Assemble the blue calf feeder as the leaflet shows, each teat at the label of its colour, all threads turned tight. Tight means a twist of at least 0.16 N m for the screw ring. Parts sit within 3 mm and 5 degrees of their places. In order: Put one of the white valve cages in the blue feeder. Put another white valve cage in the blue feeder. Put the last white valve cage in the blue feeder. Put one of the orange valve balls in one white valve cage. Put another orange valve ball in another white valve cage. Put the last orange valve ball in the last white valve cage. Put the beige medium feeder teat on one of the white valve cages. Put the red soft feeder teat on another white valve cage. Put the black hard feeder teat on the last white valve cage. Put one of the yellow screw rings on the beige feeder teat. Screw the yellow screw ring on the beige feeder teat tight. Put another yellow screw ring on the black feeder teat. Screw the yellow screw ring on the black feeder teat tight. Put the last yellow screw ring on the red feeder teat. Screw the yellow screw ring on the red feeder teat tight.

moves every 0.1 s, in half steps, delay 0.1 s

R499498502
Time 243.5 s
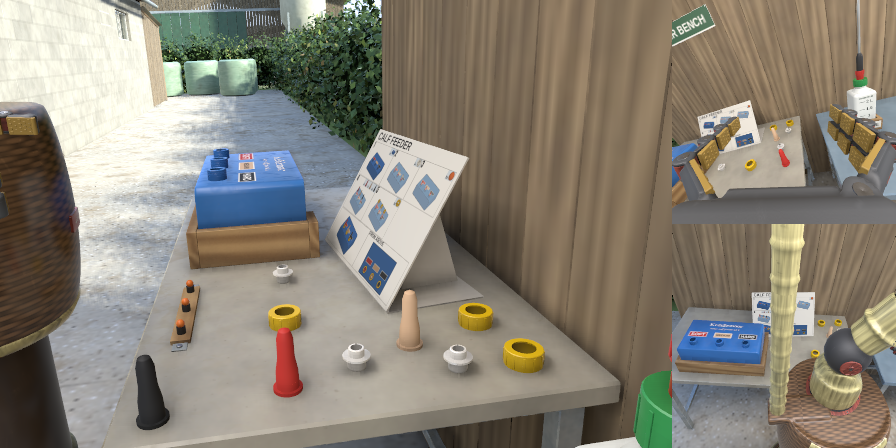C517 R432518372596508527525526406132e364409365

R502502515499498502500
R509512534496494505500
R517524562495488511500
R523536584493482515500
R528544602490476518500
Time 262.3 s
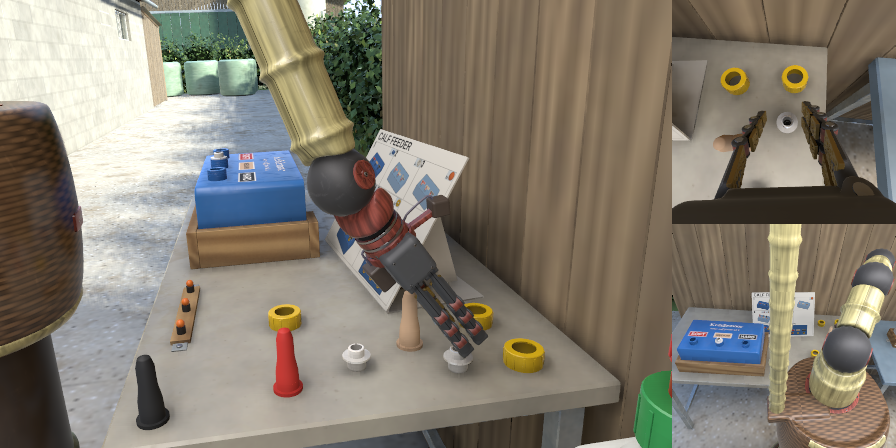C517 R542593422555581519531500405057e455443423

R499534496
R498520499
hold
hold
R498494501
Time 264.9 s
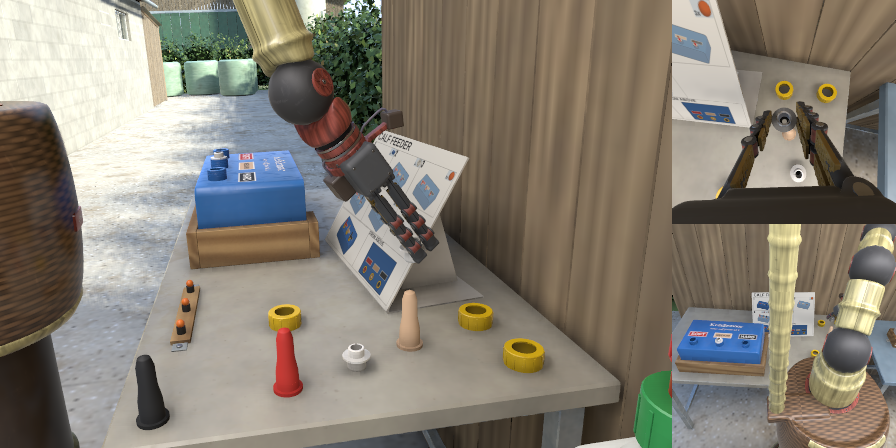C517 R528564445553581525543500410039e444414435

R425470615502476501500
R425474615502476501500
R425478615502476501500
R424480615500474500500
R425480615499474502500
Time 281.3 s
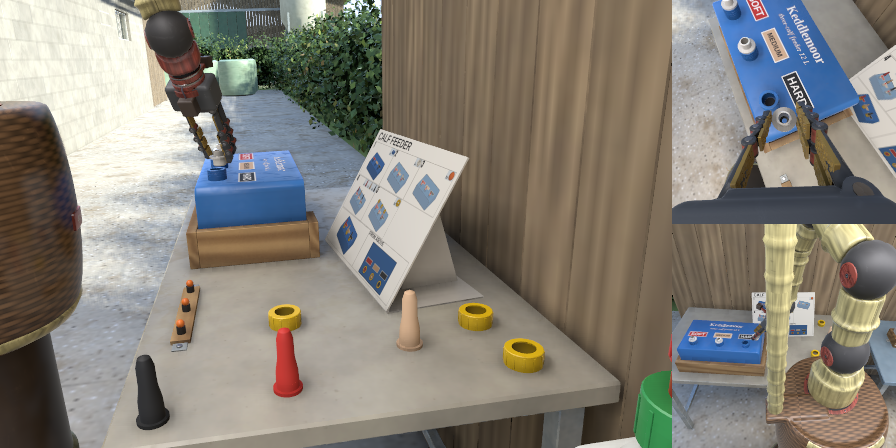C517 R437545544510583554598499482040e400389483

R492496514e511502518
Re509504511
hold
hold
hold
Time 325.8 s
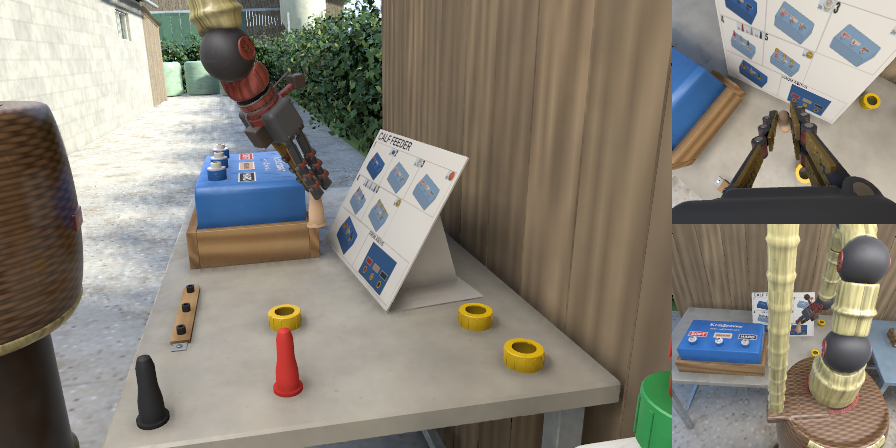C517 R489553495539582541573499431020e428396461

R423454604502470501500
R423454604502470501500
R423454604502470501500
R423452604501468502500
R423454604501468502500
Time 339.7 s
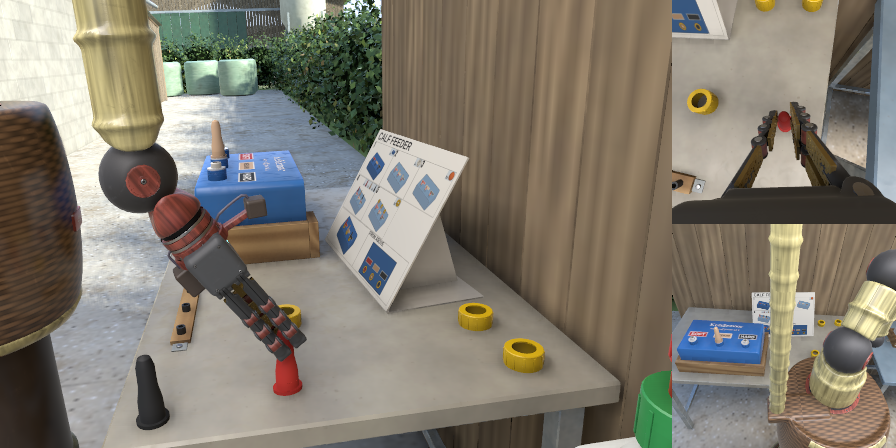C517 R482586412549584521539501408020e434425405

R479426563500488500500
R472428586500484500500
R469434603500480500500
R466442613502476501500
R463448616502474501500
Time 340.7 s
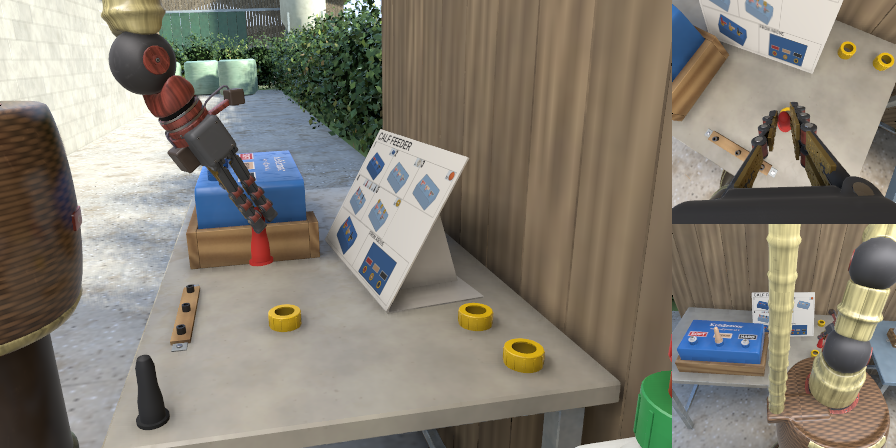C517 R469556460540585535567499425020e423395438

R464450619504470501500
R462450618504470501500
R463452616502470501500
R463452616502470501500
R463452616504470501500
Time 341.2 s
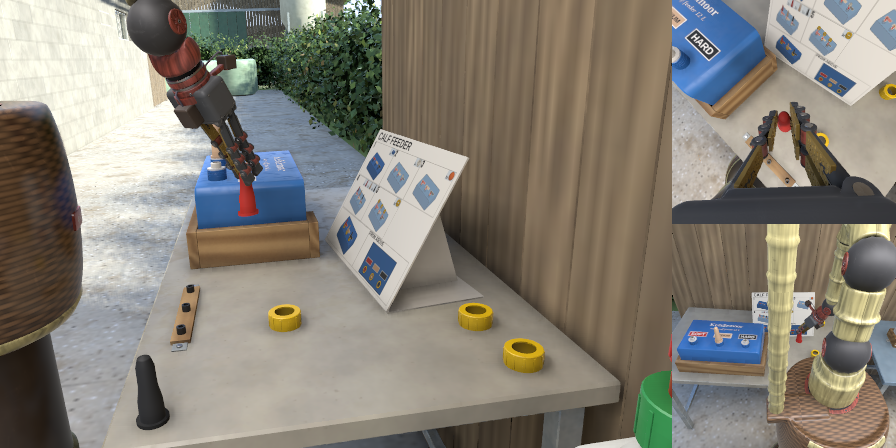C517 R460544490529585544583499445020e415384457

R465450617504472501500
R463450614502472501500
R463450614502472501500
R463450614504474501500
R465450615504476501500
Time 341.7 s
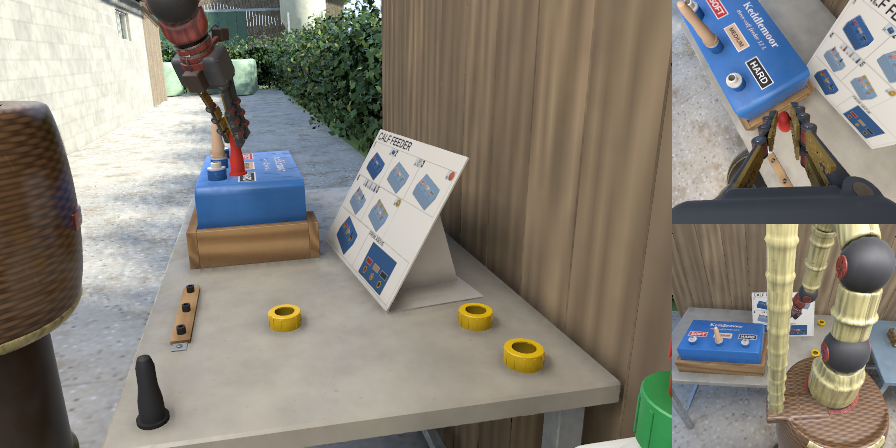C517 R451532521518585550594500467020e405375472

R465452615502476501500
R465450615502478501500
R463450614502478501500
R464450612502480501500
R464450612502482501500
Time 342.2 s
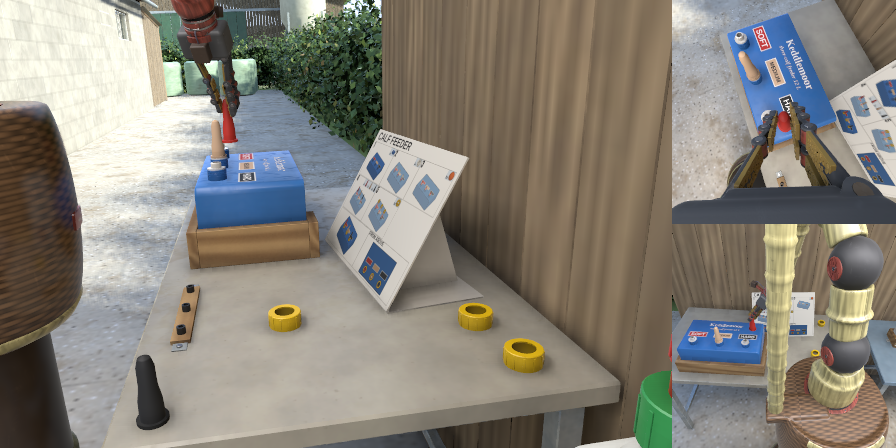C517 R442520552507585552599500487020e397370483

R466450613502482501500
R466450613502484501500
R466450613502484501500
R465452615502486501500
R465464615502486501500
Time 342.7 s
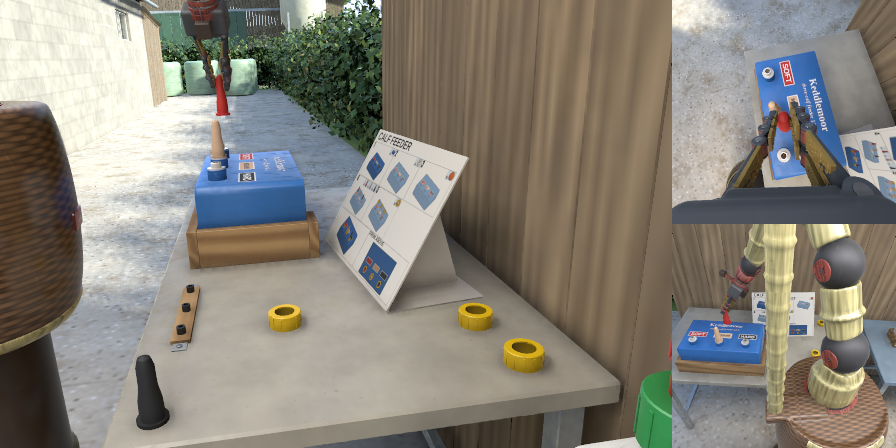C517 R434508582499585553600500502020e391368493

R463486614502488501500
R467528601502490501500
R474568580504494501500
R486588546
R495584517
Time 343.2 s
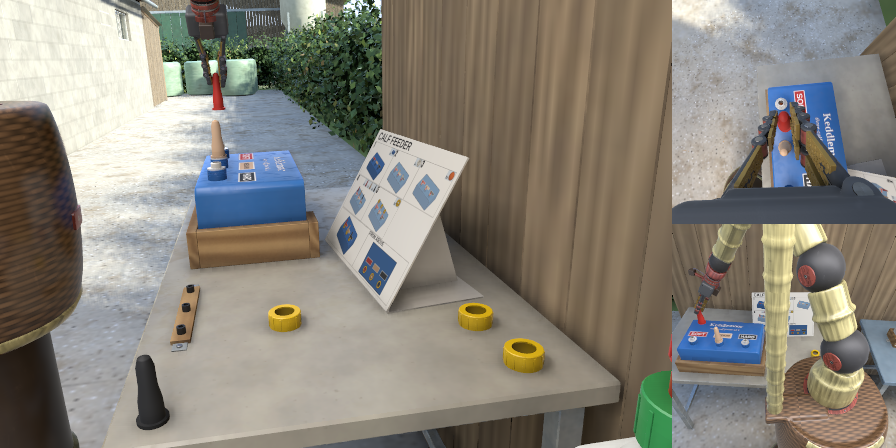C517 R426511610493585552599501512020e391377510

R498564499
R498544493
R498520493
hold
hold
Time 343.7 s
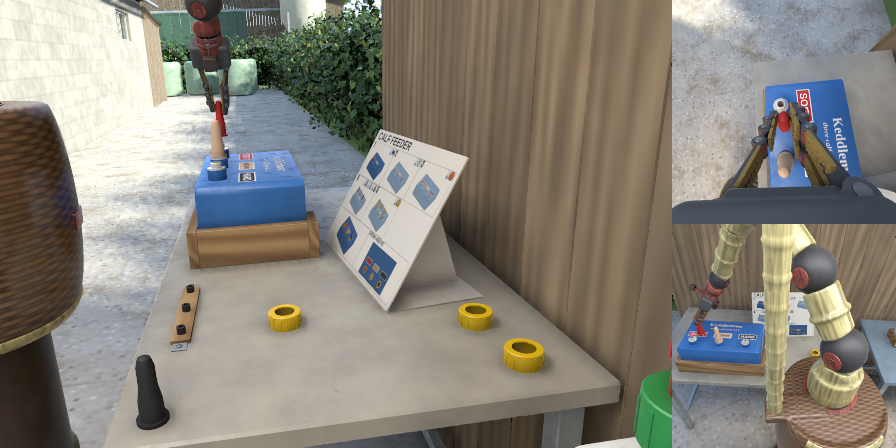C517 R425526613493584553599501512020e395387518

hold
hold
hold
R500498494
R498498491
hold
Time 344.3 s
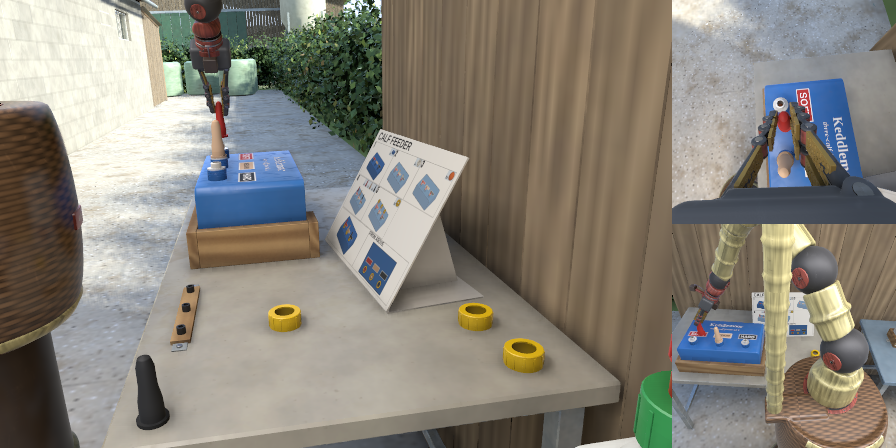C517 R425527613493584553599501512020e395387518

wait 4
R499496496
hold
hold
hold
R494498507
R490500518
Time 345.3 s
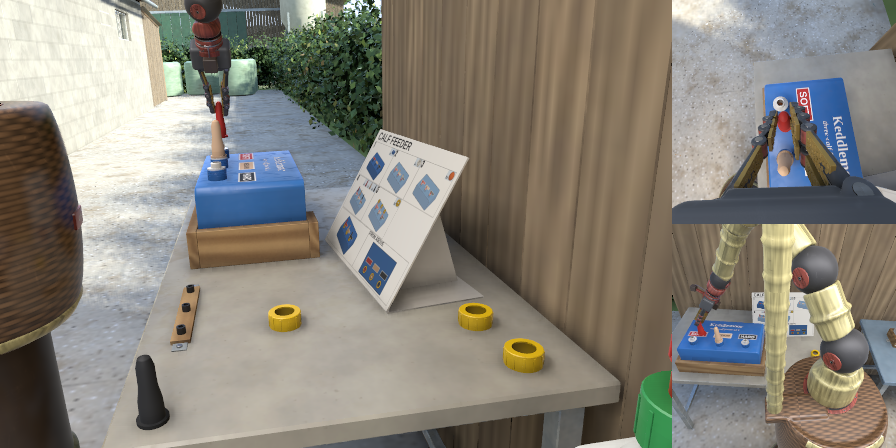C517 R425527612493584553599501512020e395387518

R487504529
R488508534
R487510536
R486510533
R487510529
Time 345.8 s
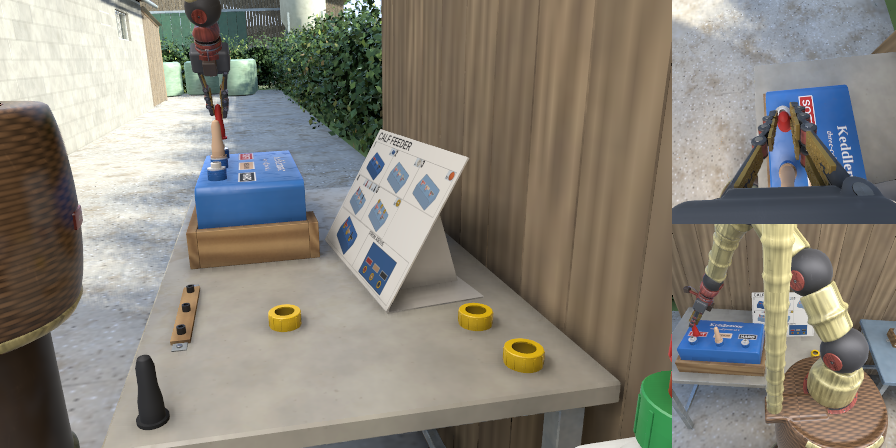C517 R423529620493585553599501512020e394391523

R489510522
R495508511
R498506501
R499504496
R497502495
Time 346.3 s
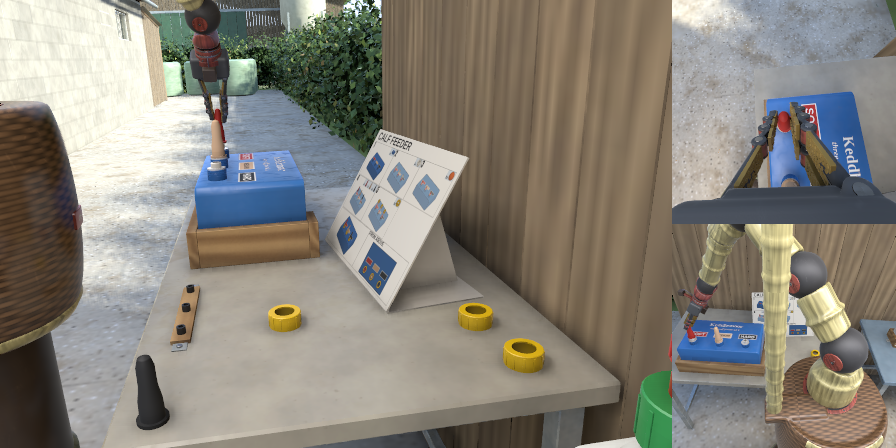C517 R421533626493584553599501512020e394394527

R497502495
R497500497500500500510
R499500498500500500503
hold
hold
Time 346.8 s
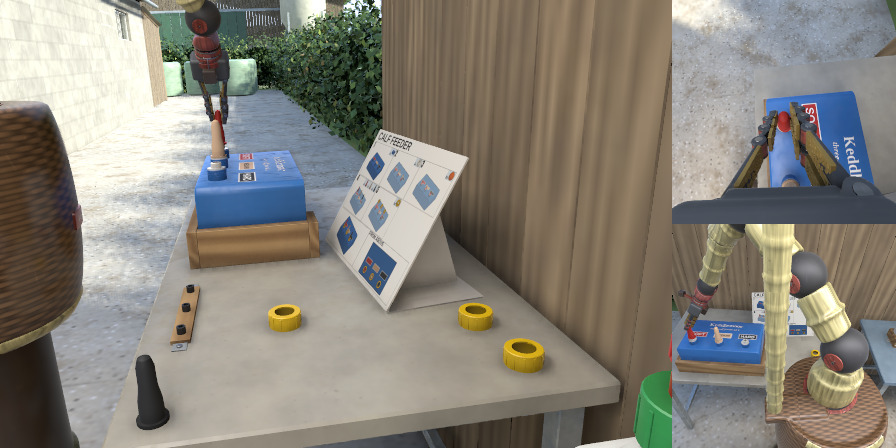C517 R421533626493584553599501512020e394395527

R497502495
R497500495
R497500495
R497502497
R497506497
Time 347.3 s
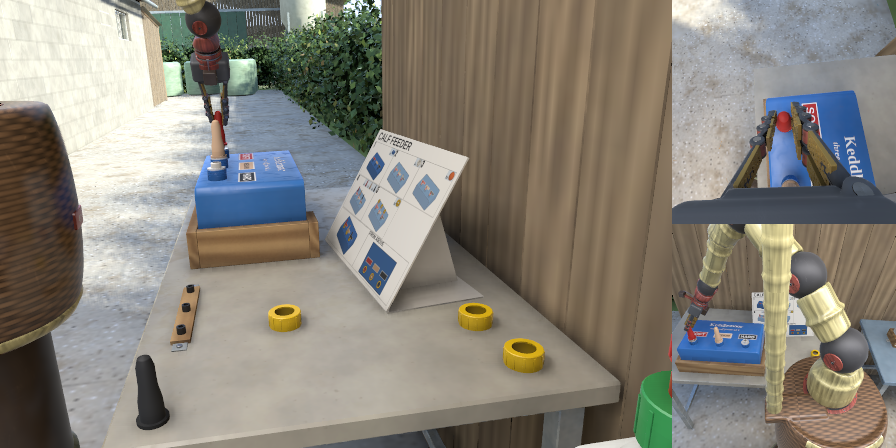C517 R421534626493584553599501512023e394395527

R499506498
R499504496501500498511
R499502496
R497498495500500500500
hold
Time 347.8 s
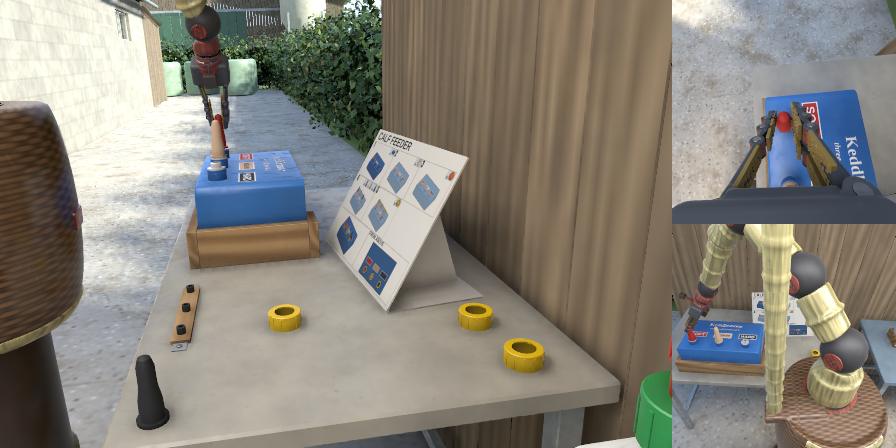C517 R421536626494584553599500512023e395397528

hold
hold
hold
hold
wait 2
R498476493500500500510
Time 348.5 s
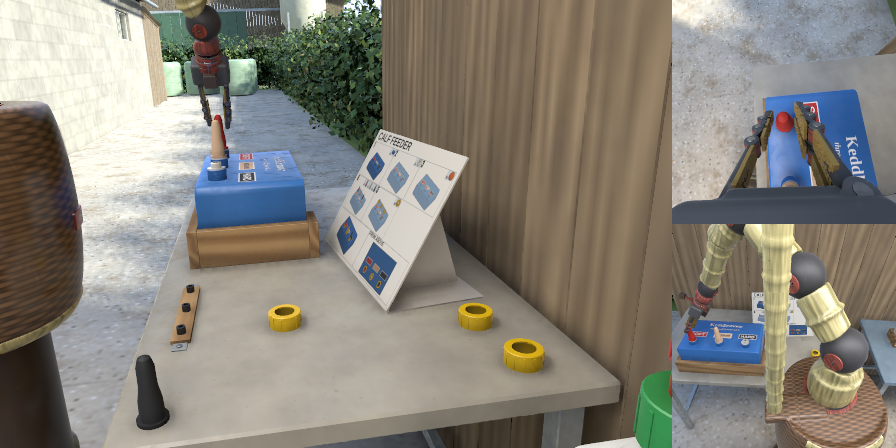C517 R421536626493585553599501512034e395397528

R499450489
R500424471
R502416446500502500500
R505428414500504500500
R508448390500504500500
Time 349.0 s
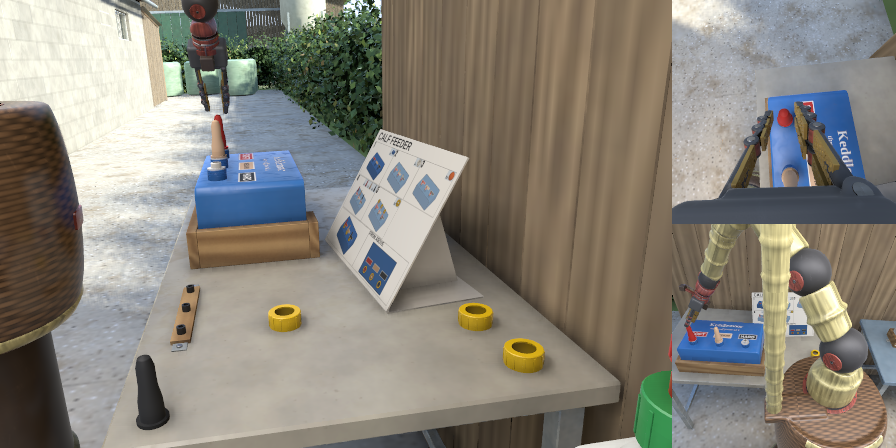C517 R422524620494584553599500511037e392387520

R511476374500506500500
R512494370500506500500
R510512369498508501500
R508520371498510501500
R508528371498510499500
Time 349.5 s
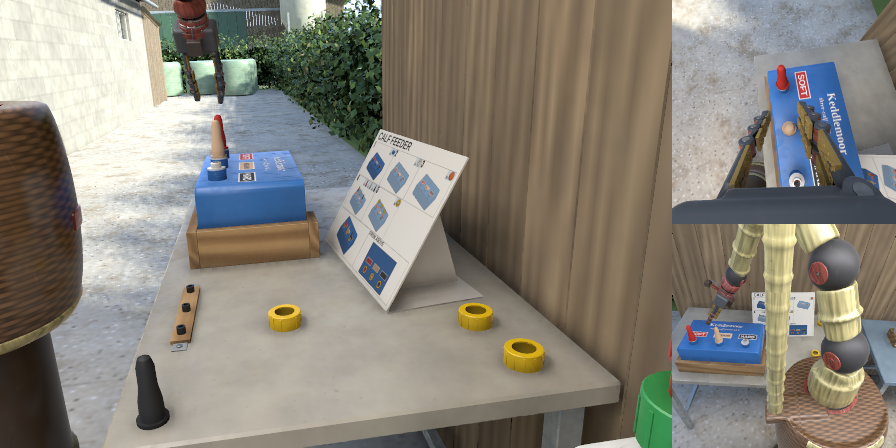C517 R424518590497584554600500505044e391374501

R508532369498510499500
R510534369498512499500
R512534372498514499500
R511534374498516499500
R511534374498516499500
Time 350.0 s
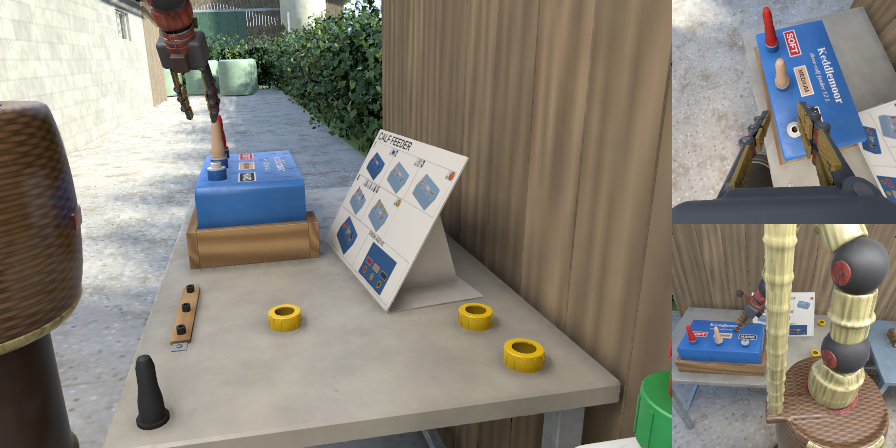C517 R427526557503584554600500495044e392374486

R509534373498518501500
R509534373498520501500
R511534374498522499500
R512534372498524499500
R512534372498528499500
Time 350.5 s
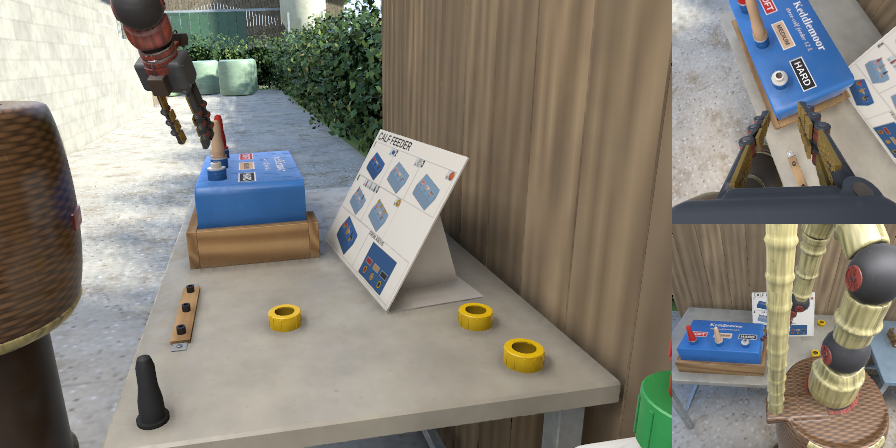C517 R430535524511584552598501478044e393378471

R513532374498530499500
R513532374496532499500
R513532372496534499500
R513534372496538499500
R513534372498540499500
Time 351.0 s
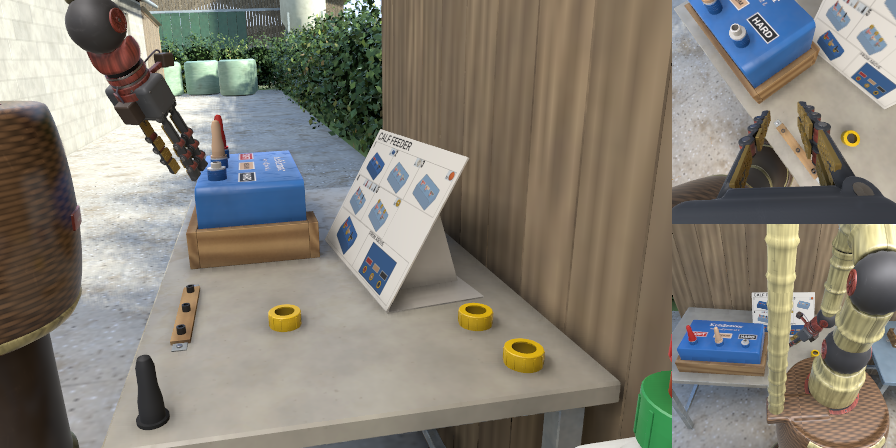C517 R433544491524585547589501453044e395384455

R515534373498540501500
R514534371496542501500
R514534371496542501500
R514532371496542499500
R514532371498542499500
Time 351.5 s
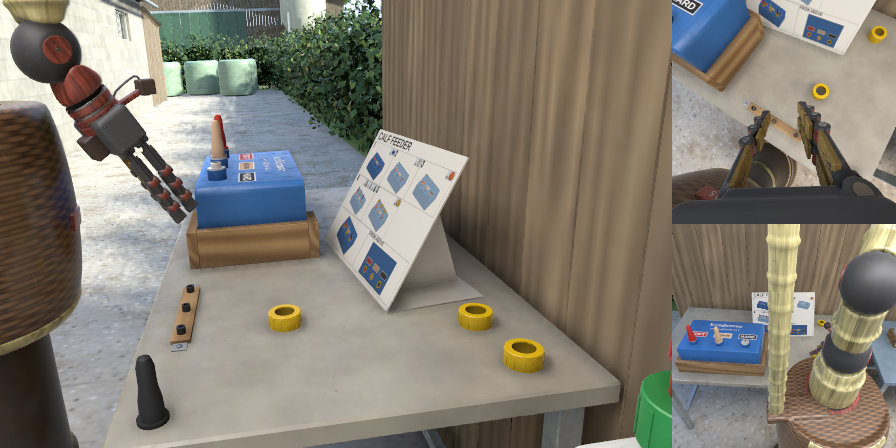C517 R435554458539585536567501426044e397392437

R513534372498542501500
R513534372496540501500
R513536372496540501500
R513536372498538501500
R513536374498534501500
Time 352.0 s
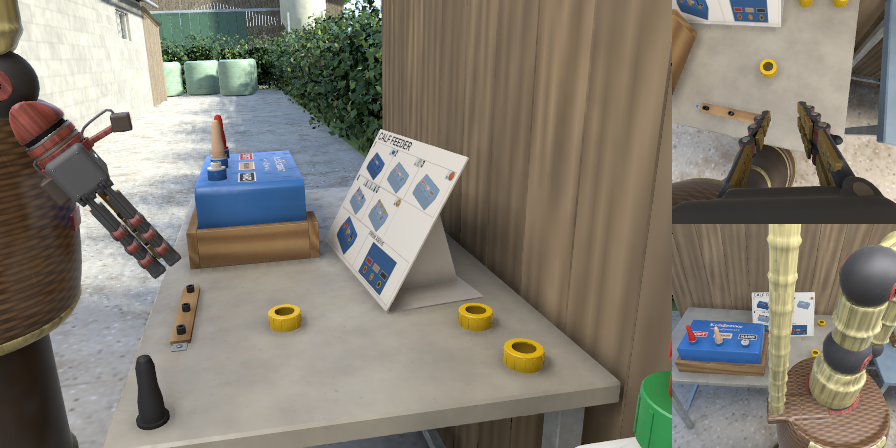C517 R438563426549585520537501407044e396401418

R511534388498528501500
R507530406498522501500
R505526435496516501500
R504520457496510501500
R501510482
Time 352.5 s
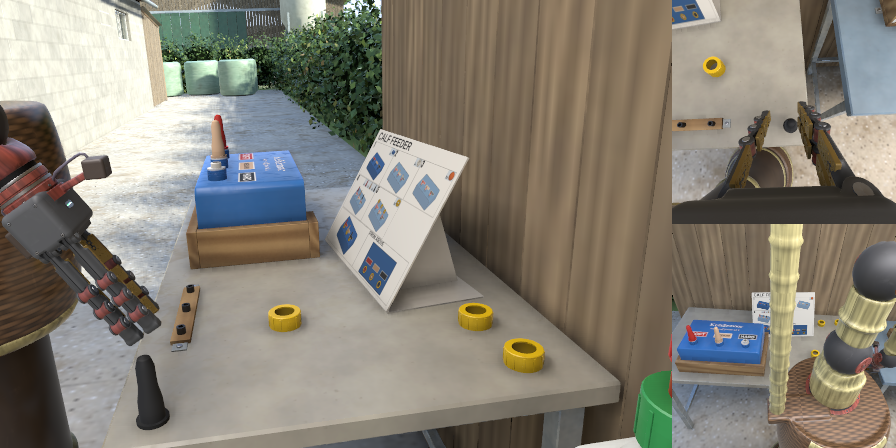C517 R441572399551585509515501401044e396410404

Re558496434
R498496499
hold
hold
hold
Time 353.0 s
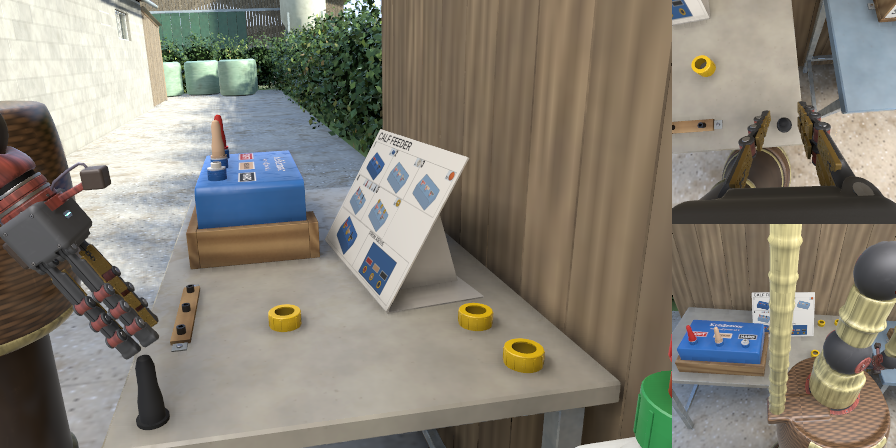C517 R441574397551586507513500401044e396412403

R499496504
R498496506
hold
hold
Re558496434
R498498501
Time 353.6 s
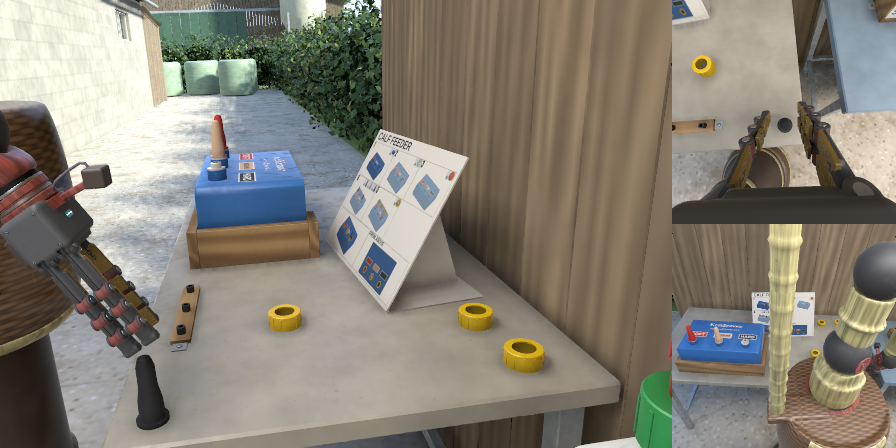C517 R441574397551586507513500401044e396411403

hold
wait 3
R496516501
R494536500
R491550502
R494550500
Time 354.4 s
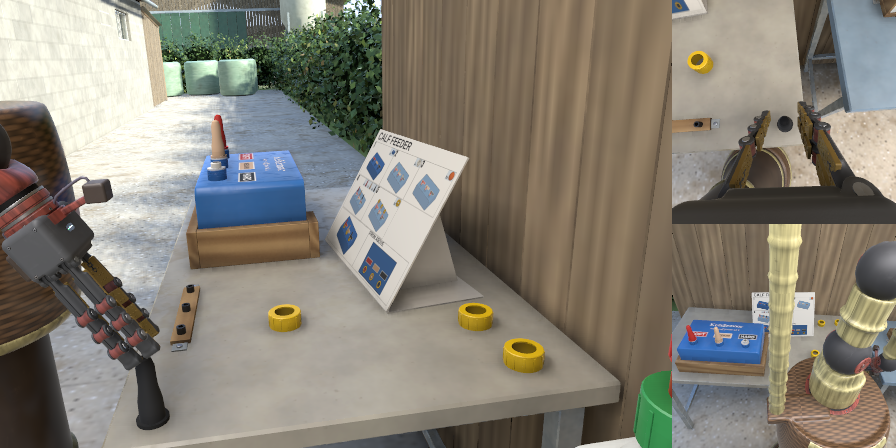C517 R440579397551586507513500401044e397415402

R493540502
R495524503
R497510503
hold
hold
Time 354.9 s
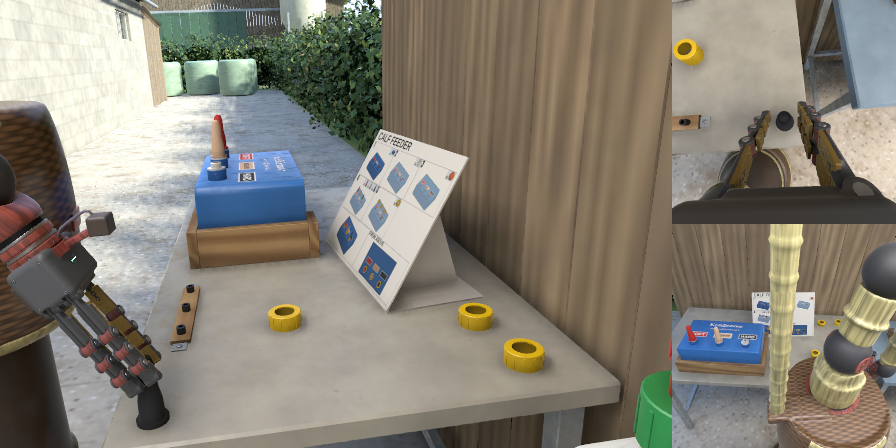C517 R440588397551586507513500401044e398424400

R498496501500500500472
hold
hold
hold
hold
hold
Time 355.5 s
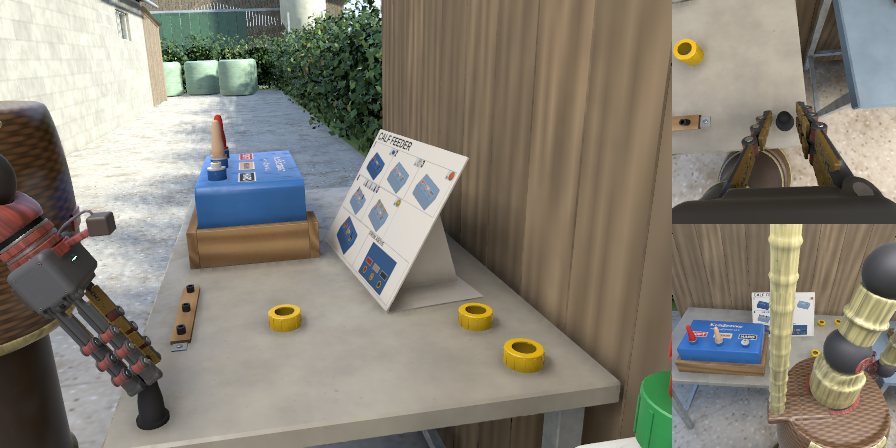C517 R440587397551586507513500401035e398424400

hold
hold
hold
hold
hold
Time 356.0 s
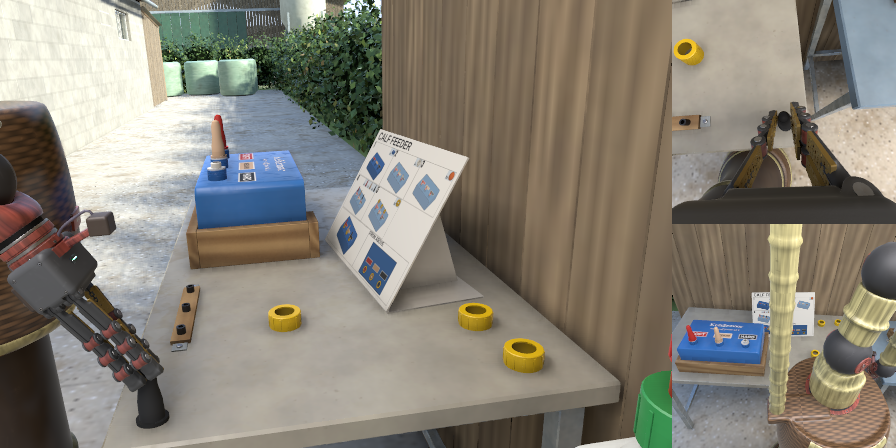C517 R440587397551586507513500401021e398424400

R497480516500498500500
R496464534500492500500
R495450563500486500500
R494446588501478498500
R494442609501472498500
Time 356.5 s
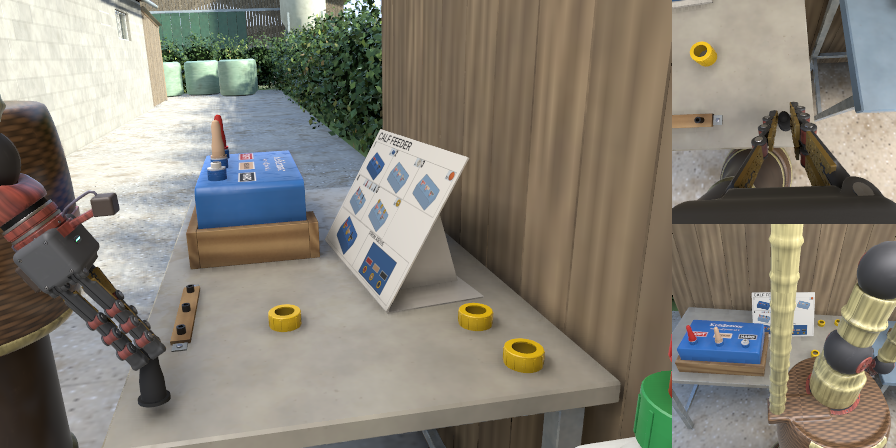C517 R440582404550586509518500402019e398418405

R495440620502468499500
R496442624502464499500
R493444625502460499500
R493446627502460499500
R493446627504458501500
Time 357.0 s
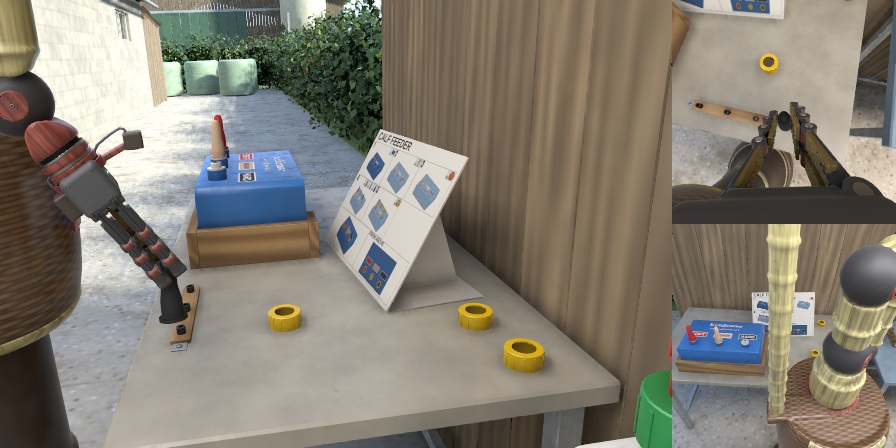C517 R439567434546586522545499411019e399404424

R493446627504458501500
R493446625502458499500
R493446627502458499500
R493446627504460499500
R493448625504462501500
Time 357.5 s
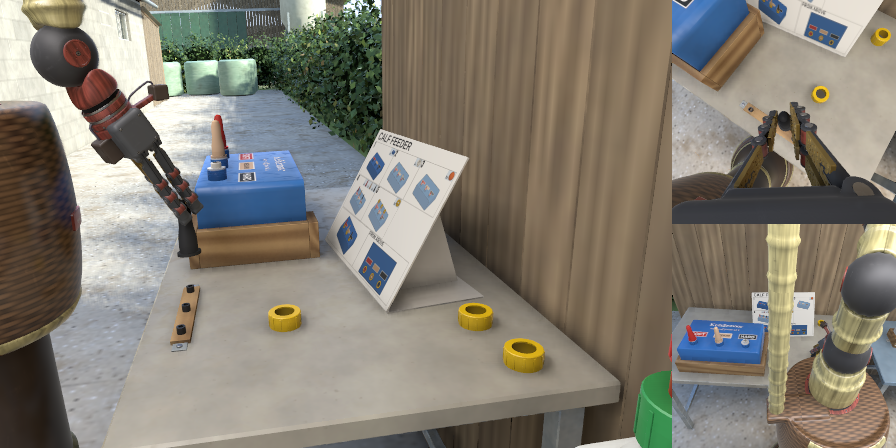C517 R438554467535586536574499432019e397392444

R495448626504462501500
R495448626504464501500
R495446626504468499500
R493448625502470501500
R493448625502472501500
